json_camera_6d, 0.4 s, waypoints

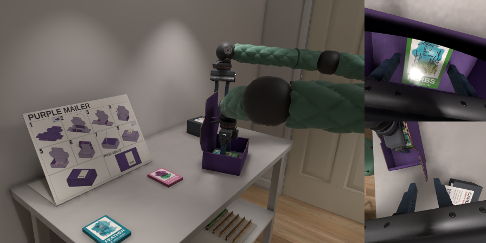R 181 -116 1320, -10 99 4, -94 -11 32, 34. L 184 139 1211, -3 95 30, 35 -27 90, 95. Base. Camera 1347, 4 -95 -31
{"right": {"position": [0.181, -0.116, 1.320], "rotation": [-0.322, 0.011, -0.947, -0.942, -0.106, 0.319], "gripper": 0.034}, "left": {"position": [0.184, 0.139, 1.211], "rotation": [-0.938, -0.135, 0.320, 0.345, -0.273, 0.898], "gripper": 0.095}, "base": [0.000, 0.000, 0.000]}

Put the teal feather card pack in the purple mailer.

{"right": {"position": [0.181, -0.116, 1.321], "rotation": [-0.321, 0.010, -0.947, -0.942, -0.105, 0.319], "gripper": 0.034}, "left": {"position": [0.181, 0.077, 1.179], "rotation": [-0.934, -0.151, 0.323, 0.354, -0.275, 0.894], "gripper": 0.095}, "base": [0.000, 0.000, 0.000]}
